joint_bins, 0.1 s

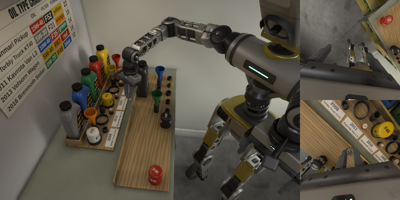R joints 44 79 -52 104 -99 74 3, 414 -407 152, 16 7 -98, 34 -94 -1, 20. L joints 108 59 -82 124 -69 104 -112, 333 216 354, 0 0 -100, 0 -100 0, 110. Torso joints 479. Base. Camera 690 278 812, -36 -62 -69, -86 50 0

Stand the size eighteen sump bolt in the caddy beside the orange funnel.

134 109 127 111 115 134 151 0 128 128 128 128 128 128 128 255 128 128 128 128
